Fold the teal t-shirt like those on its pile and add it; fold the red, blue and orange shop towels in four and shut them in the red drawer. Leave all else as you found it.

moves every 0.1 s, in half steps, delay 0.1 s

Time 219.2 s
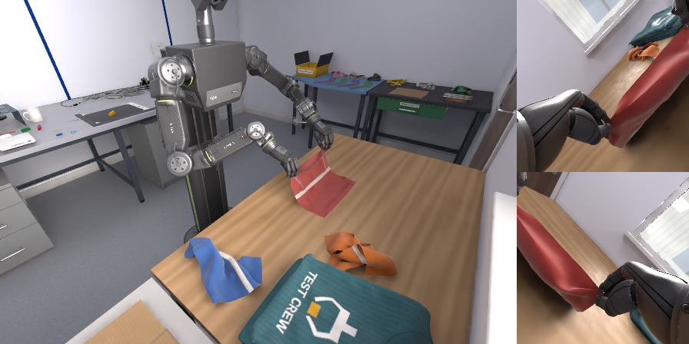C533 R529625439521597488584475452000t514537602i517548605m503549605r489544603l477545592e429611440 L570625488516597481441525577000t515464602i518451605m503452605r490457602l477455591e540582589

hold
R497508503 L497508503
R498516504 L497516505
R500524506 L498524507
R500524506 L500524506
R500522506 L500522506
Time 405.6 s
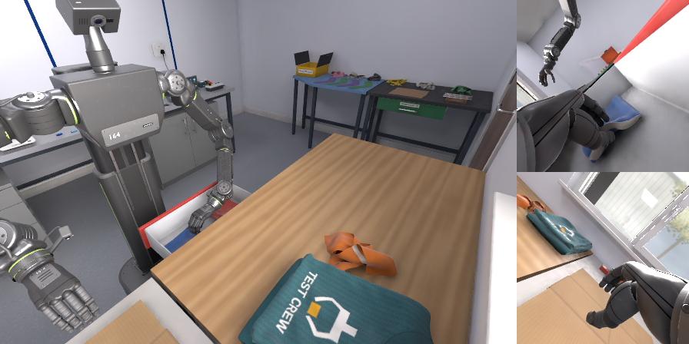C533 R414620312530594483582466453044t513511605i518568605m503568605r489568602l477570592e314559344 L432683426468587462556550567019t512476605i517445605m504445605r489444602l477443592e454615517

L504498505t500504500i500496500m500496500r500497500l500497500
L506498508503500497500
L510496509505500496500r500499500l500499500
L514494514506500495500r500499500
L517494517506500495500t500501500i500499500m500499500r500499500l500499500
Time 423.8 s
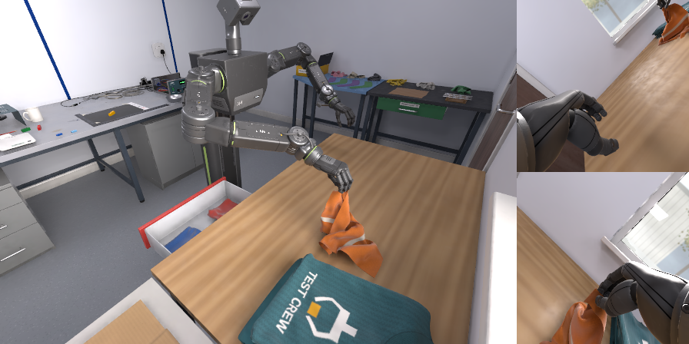C533 R564610400535591479578459452000t512538602i517549605m504549604r489545602l477547592e456564416 L610622548522593469446537575040t512487605i517434606m503434605r489433602l477432592e560548633

R517426540489488480500
R519428539490488482500
R520430538493486485500
R522430539494484487500
R524430542496484485500
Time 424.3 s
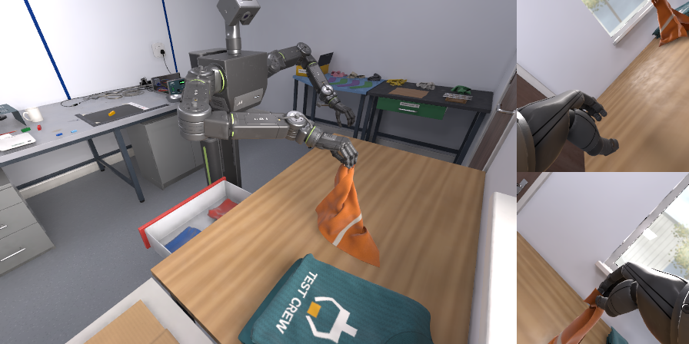C533 R568594408549584476575446462000t512538602i517549605m504549604r489545602l477547592e454562416 L610622548522593470446537575040t512487605i517434606m503434605r489433602l477432592e560548633

R525430547496484485500e516478500
R528430547496486485500
R529432548496486488500
R529434548496484488500
R530436550497484487500
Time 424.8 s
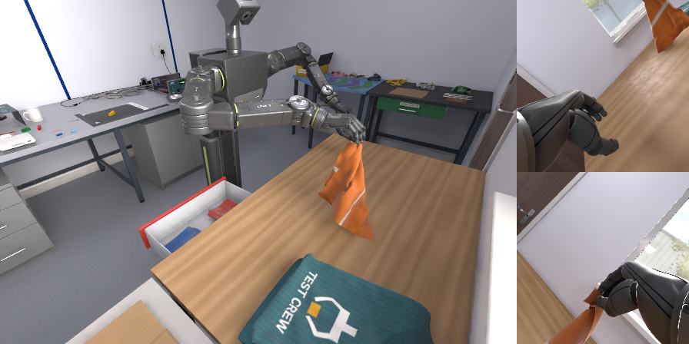C533 R575578419560577480573437474000t512538602i517549605m504549604r489545602l477547592e459557416 L610622548522593470446537575040t512487605i517434606m503434605r489433602l477432592e560548633

R530440550496484485500
R533444550496484485500
R533452550496484485500
R535458549497486487500
R535464549497486487500e540496511
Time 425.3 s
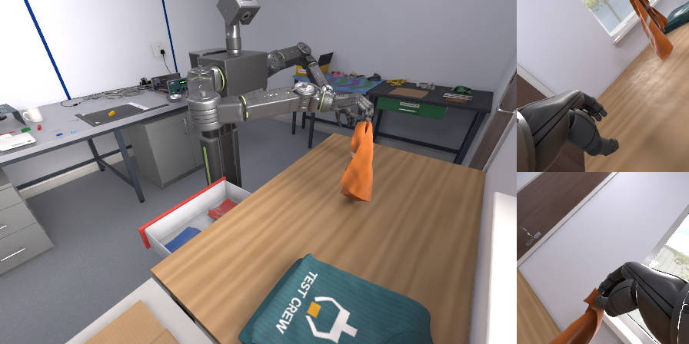C533 R582567429568571484569430483000t512538602i517549605m504549604r489545602l477547592e464556417 L610622548522593470446537575040t512487605i517434606m503434605r489433602l477432592e560548633

R536470548497486490500
R536474548498484491500
R538476549498484494500
R539476548499484496500
R539478548499486496500
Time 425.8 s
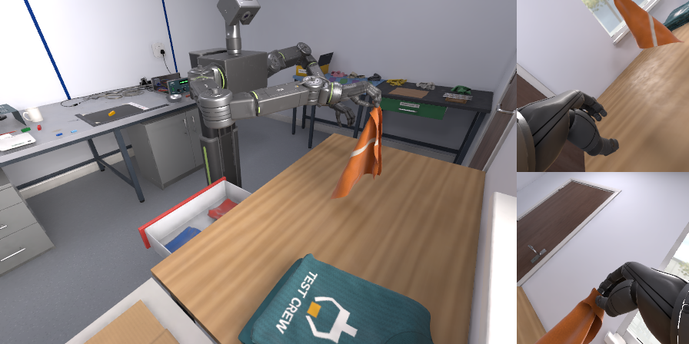C533 R591561439574566491566425492000t512538602i517549605m504549604r489545602l477547592e472555420 L610622548522593470446537575040t512487605i517434606m503434605r489433602l477432592e560548633

R541480547501486494500
R542482546501486494500
R544484547501486494500
R545486549501486494500
R545488549499486496500
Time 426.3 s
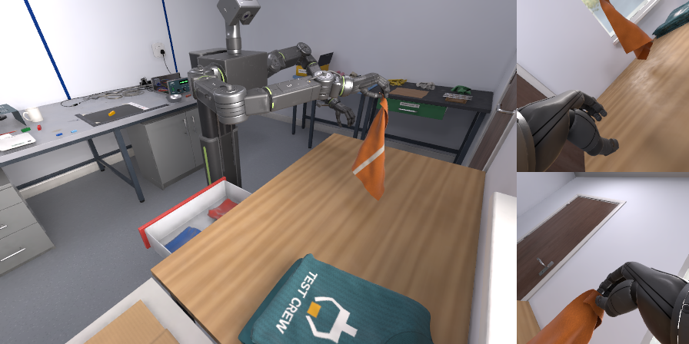C533 R602557451577564500564423499000t512538602i517549605m504549604r489545602l477547592e484554425 L610622548522593470446537575040t512487605i517434606m503434605r489433602l477432592e560548633

R546490550499484496500
R544492547499486496500
R529494533500490497500
hold
hold
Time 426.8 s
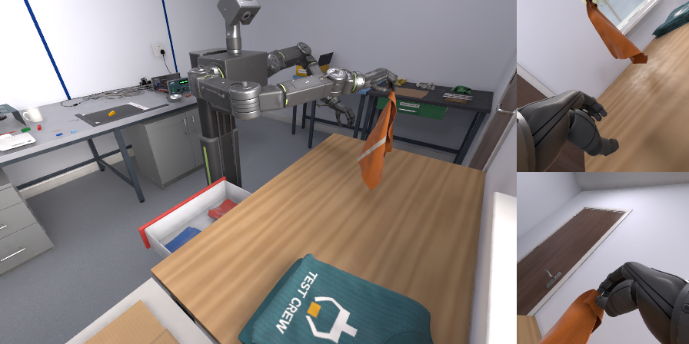C533 R611555460578562507562422506000t512538602i517549605m504549604r489545602l477547592e492553431 L611622548522593470446537575040t512487605i517434606m503434605r489433602l477432592e560548633

R497498500
hold
hold
hold
hold
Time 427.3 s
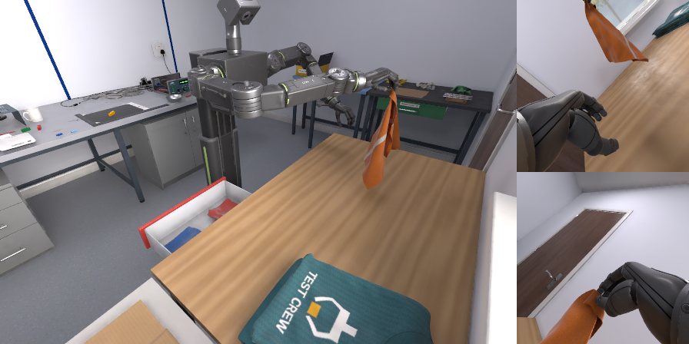C533 R612555460578562507562421506000t512538602i517549605m504549604r489545602l477547592e492553431 L610622548522593470446537575040t512487605i517434606m503434605r489433602l477432592e560548633

hold
hold
hold
hold
hold
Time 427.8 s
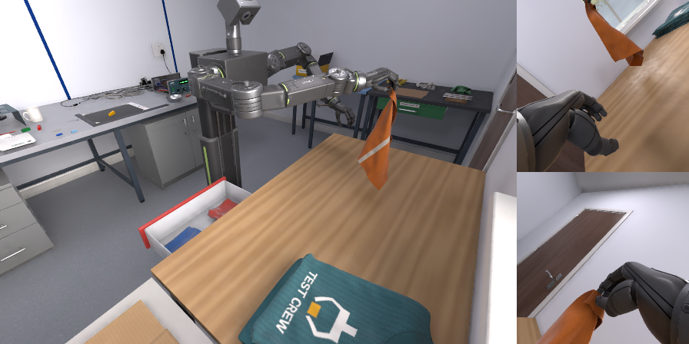C533 R612555460578562507562421506000t512538602i517549605m504549604r489545602l477547592e492553431 L610622548522593469446537575040t512487605i517434606m503434605r489433602l477432592e560548633

hold
hold
hold
hold
hold
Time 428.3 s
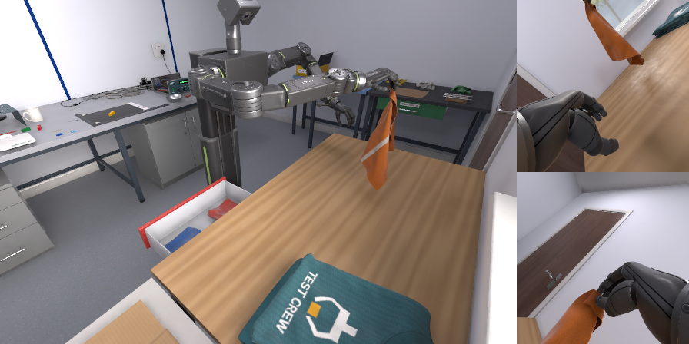C533 R612555460578562507562421506000t512538602i517549605m504549604r489545602l477547592e492553431 L610622548522593469446537575040t512487605i517434606m503434605r489433602l477432592e560548633

hold
hold
hold
hold
hold
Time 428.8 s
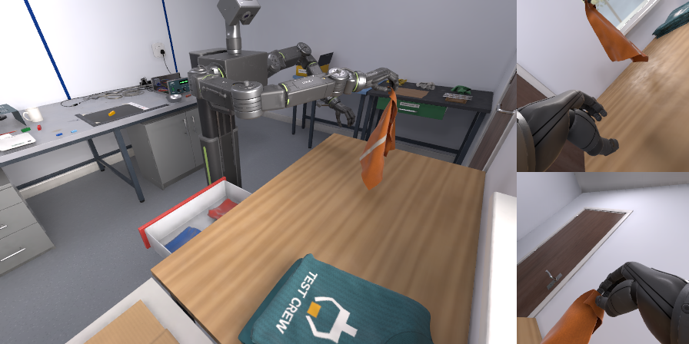C533 R612555460578562507562421506000t512538602i517549605m504549604r489545602l477547592e492553431 L610622548522593469446537575040t512487605i517434606m503434605r489433602l477432592e560548633

hold
hold
hold
hold
hold
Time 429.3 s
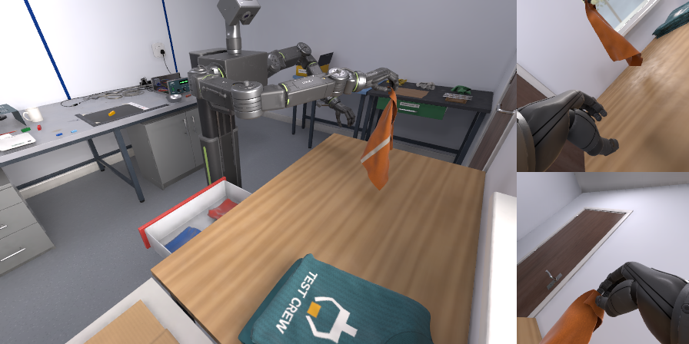C533 R612555460578562507562421506000t512538602i517549605m504549604r489545602l477547592e492553431 L610622548522593469446537575040t512487605i517434606m503434605r489433602l477432592e560548633

hold
hold
hold
hold
hold
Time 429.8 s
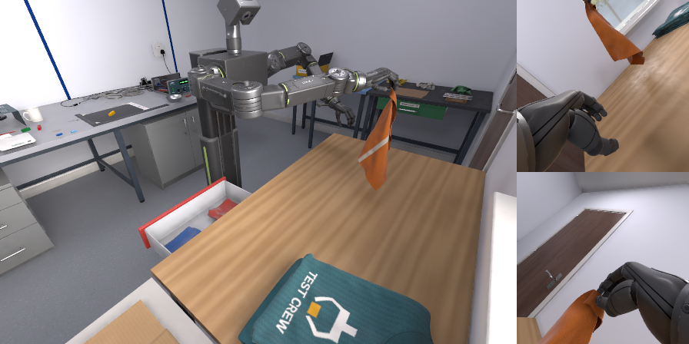C533 R612555460578562507562421506000t512538602i517549605m504549604r489545602l477547592e492553431 L610622548522593469446537575040t512487605i517434606m503434605r489433602l477432592e560548633

hold
hold
hold
hold
hold
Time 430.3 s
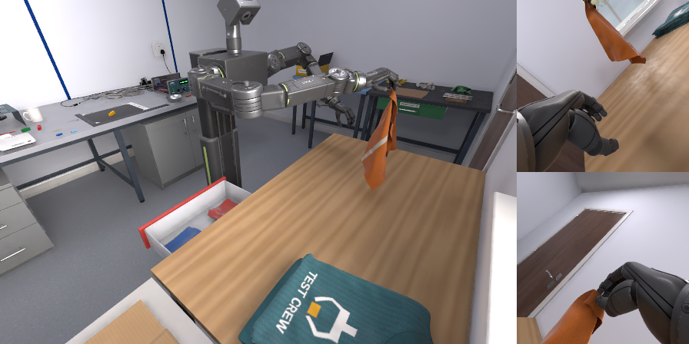C533 R612555460578562507562421506000t512538602i517549605m504549604r489545602l477547592e492553431 L610622548522593469446537575040t512487605i517434606m503434605r489433602l477432592e560548633

hold
hold
hold
hold
hold
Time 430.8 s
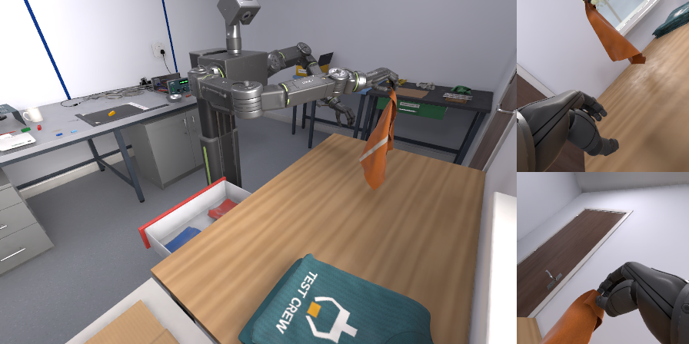C533 R612555460578562507562421506000t512538602i517549605m504549604r489545602l477547592e492553431 L610622548522593469446537575040t512487605i517434606m503434605r489433602l477432592e560548633

hold
hold
hold
hold
hold
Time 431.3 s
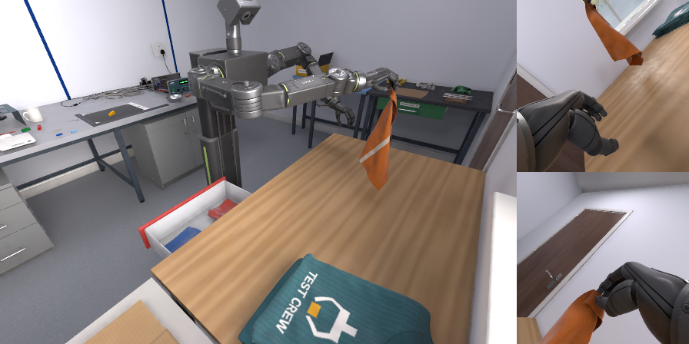C533 R612555460578562507562421506000t512538602i517549605m504549604r489545602l477547592e492553431 L610622548522593469446537575040t512487605i517434606m503434605r489433602l477432592e560548633

hold
hold
hold
hold
hold
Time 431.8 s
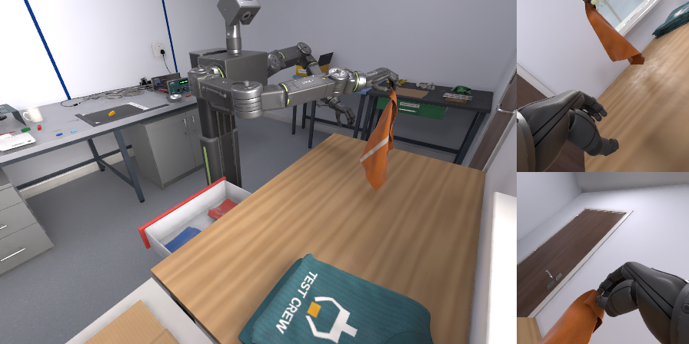C533 R612555460578562507562421506000t512538602i517549605m504549604r489545602l477547592e492553431 L610622548522593469446537575040t512487605i517434606m503434605r489433602l477432592e560548633

hold
hold
hold
hold
hold
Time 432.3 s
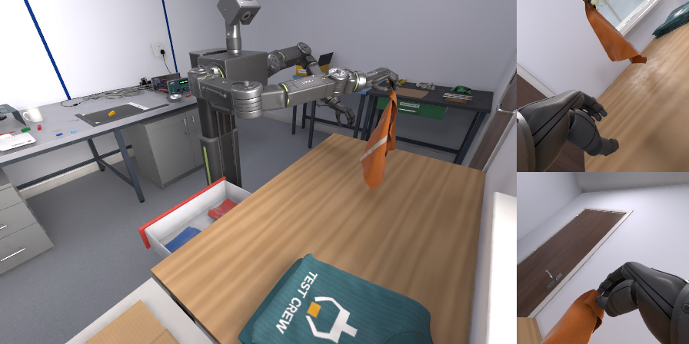C533 R612555460578562507562421506000t512538602i517549605m504549604r489545602l477547592e492553431 L610622548522593469446537575040t512487605i517434606m503434605r489433602l477432592e560548633

hold
hold
hold
hold
hold
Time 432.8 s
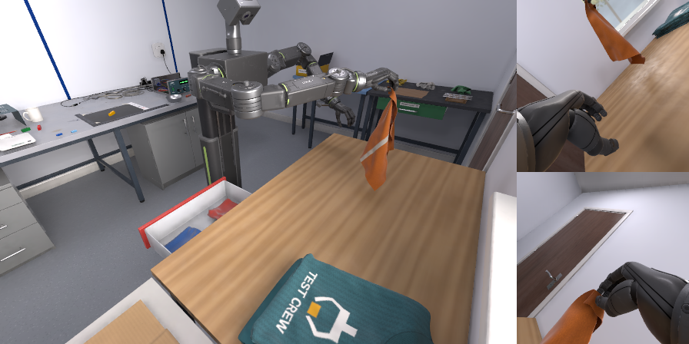C533 R612555460578562507562421506000t512538602i517549605m504549604r489545602l477547592e492553431 L610622548522593469446537575040t512487605i517434606m503434605r489433602l477432592e560548633

hold
hold
hold
hold
hold
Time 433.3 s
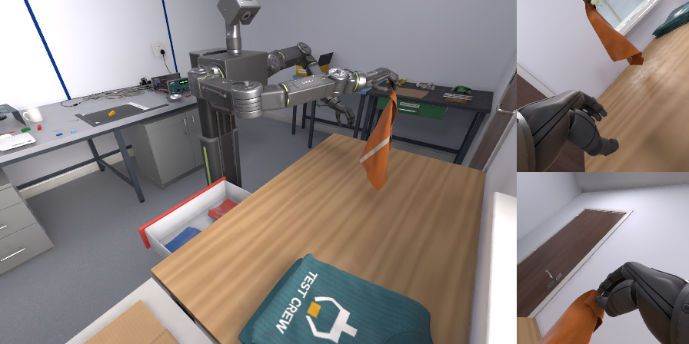C533 R612555460578562507562421506000t512538602i517549605m504549604r489545602l477547592e492553431 L610622548522593469446537575040t512487605i517434606m503434605r489433602l477432592e560548633

hold
hold
hold
hold
hold
hold
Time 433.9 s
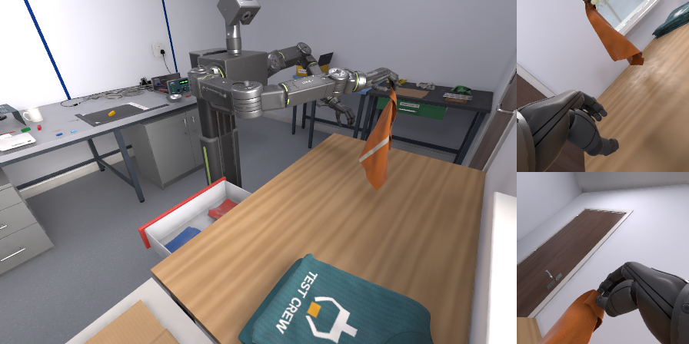C533 R612555460578562507562421506000t512538602i517549605m504549604r489545602l477547592e492553431 L610622548522593469446537575040t512487605i517434606m503434605r489433602l477432592e560548633

hold
hold
hold
hold
hold
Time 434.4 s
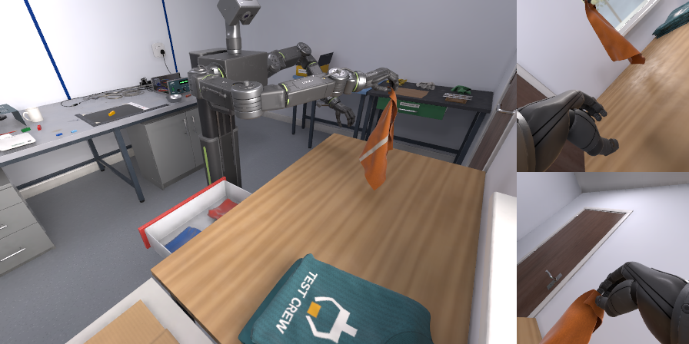C533 R612555460578562507562421506000t512538602i517549605m504549604r489545602l477547592e492553431 L610622548522593469446537575040t512487605i517434606m503434605r489433602l477432592e560548633

hold
hold
hold
hold
hold
R469498494500494500500 L502496483504500505500t500501500i500499500m500499500l499499500
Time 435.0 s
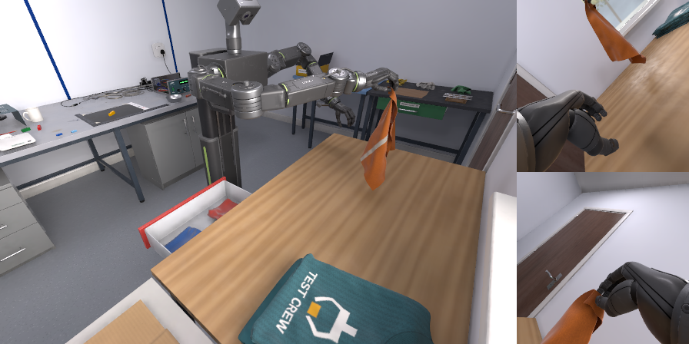C533 R612555460578562507562421506000t512538602i517549605m504549604r489545602l477547592e492553431 L610622548522593469446537575040t512487605i517434606m503434605r489433602l477432592e560548633

R443498487500488500500 L507494464509500511500i500498500m500498500r500499500
R425498481500484500500 L506492451510500515500t500502500l500498500
R421500479500482500500 L503492441510500515500l500499500
R424500482501480502500 L506490451513498516500t500502500i500498500m500498500r500498500l500498500
R422498483501480502500 L505492455512500518500l500499500e485664491
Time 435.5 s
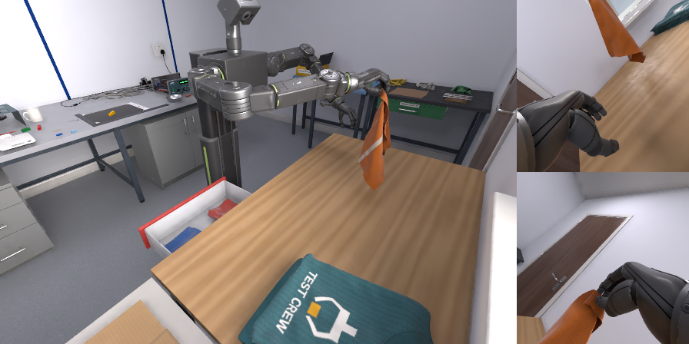C533 R602555458578562513561421511000t512538602i517549605m504549604r489545602l477547592e483552425 L612622541516595474443530577044t512489605i517433606m503432605r489432602l477430592e565550629

R419498483501478502500 L498490453513504523500t500502500i500498500m500498500r500498500l500498500e490662475
R416498483500478500500 L490488441511508522500l500499500e510630448
R420498480501478502500 L491486435512508521500t500502500i500498500m500498500r500498500l500498500e526598430
R424500479501478502500 L494486435514506520500l500499500
R428500481501478502500 L492486439514504520500t500503500i500498500m500498500r500498500
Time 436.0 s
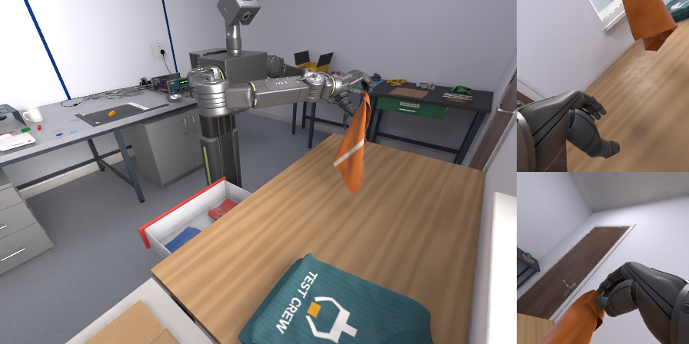C533 R585555455575562524559421520000t512538602i517549605m504549604r489545602l477547592e468547419 L612620530500599483441514579048t512491605i517430606m503430605r489430602l477427592e565578623

R432500483500478503500 L490488444512502518500l500499500
R436500485500478503500e455472495 L487488449512502518500i500498500m500498500r500498500
R441498488500476503500 L484488451512502518500l500499500
R447500489500478503500 L479488452511502520500t500501500l500499500e529506440
R451498488500482500500 L476488455499500521500e523498458
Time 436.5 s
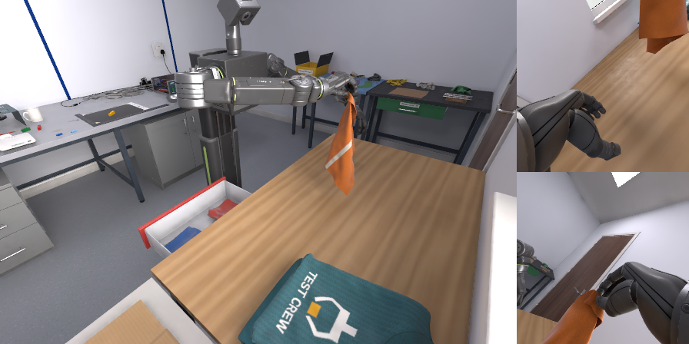C533 R572555451569563535556422528000t512538602i517549605m504549604r489545602l477547592e456540417 L610618519485599493442497581054t512494605i518427606m503427605r489427602l477426592e571588607

R454498488500486500500 L474488459488498523500
R456498490500490500500 L473488463480498526500
R457498491498490501500 L473486463476498527500
R458500493498490501500 L471488462476498527500
R460500492500490503500 L473488460476498527500
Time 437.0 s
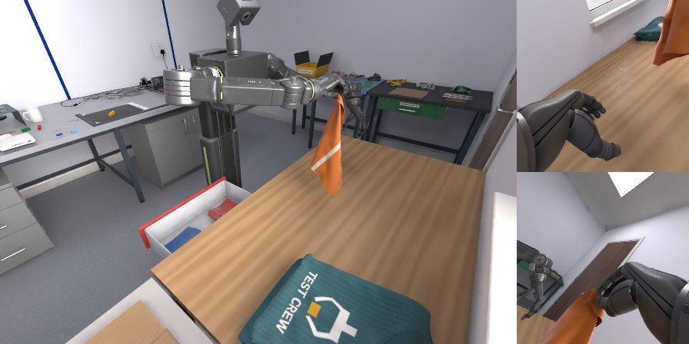C533 R562555449565563542553422534000t512538602i517549605m504549604r489545602l477547592e449539416 L604616509468594487443492582055t512494605i518427606m503427605r489427602l477425591e574589601

R460498492501490502500 L470488460477498526500
R462498492500490500500 L470488460477498526500
R462498492500492500500 L469488458477498526500
R464500493500492500500 L469488458476498527500
R467500494498492501500 L466486458476498527500
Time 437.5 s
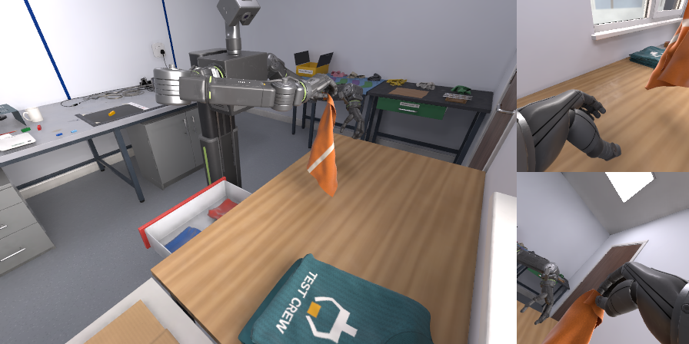C533 R554555447562563546551423538000t512538602i517549605m504549604r489545602l477547592e443538416 L598613500451582471443495582055t512494605i518427606m503427605r489427602l477425591e573594597

R469498494498490501500 L466486458476498527500
R472498494500490500500 L466488458477498526500
R474498493500490500500 L465488457479498528500
R477500493500490500500 L465486457477498529500
R479498496498490501500 L463486455476498527500
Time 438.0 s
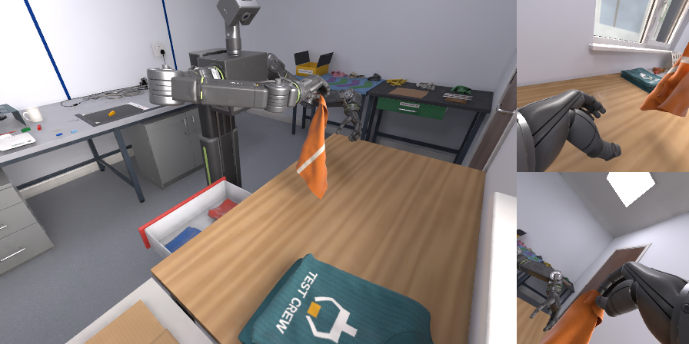C533 R548555446559564550549423541000t512538602i517549605m504549604r489545602l477547592e439538417 L591610490436565458443497582055t512494605i518427606m503427605r489427602l477425591e570600591

R483498498498490501500 L462486456476498527500
R486498499500492500500 L461486455477498526500
R489498499500492500500 L461486455477498526500
R492500499500492500500 L464488459481500524500
L477492475487500516500
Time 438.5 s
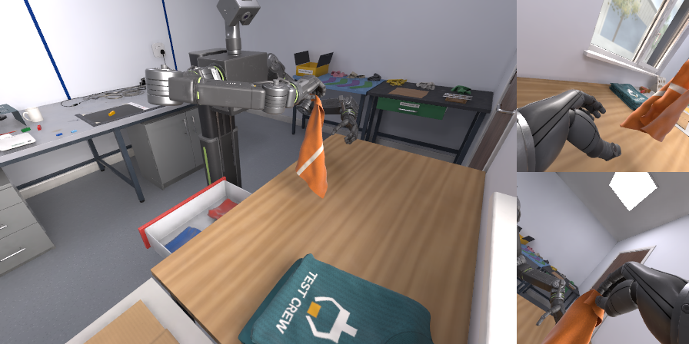C533 R544555445555564553546423545000t512538602i517549605m504549604r489545602l477547592e438538417 L583606480426543448442499582055t512494605i518427606m503427605r489427602l477425591e565607585

hold
R497498503
hold
L498498501
hold
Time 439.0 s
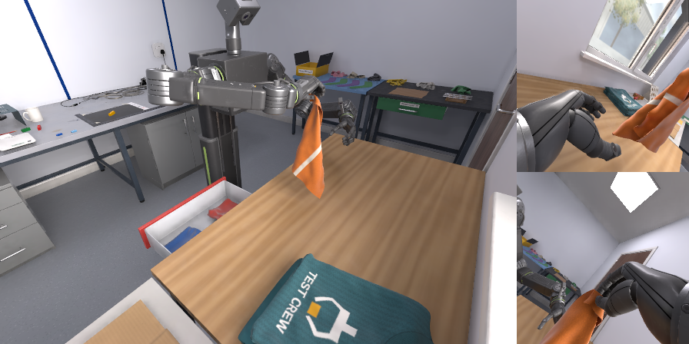C533 R544555445554564555545423546000t512538602i517549605m504549604r489545602l477547592e438538417 L580605476423535446442500582055t512494605i518427606m503427605r489427602l477425591e563609582

L498498501
R500498503
R501498504
hold
hold
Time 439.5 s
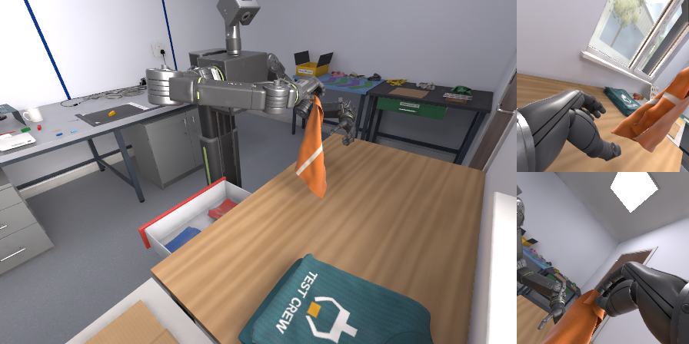C533 R544555445554564555545423546000t512538602i517549605m504549604r489545602l477547592e439538417 L580605476423535446442500582055t512494605i518427606m503427605r489427602l477425591e563609582

hold
hold
hold
hold
hold
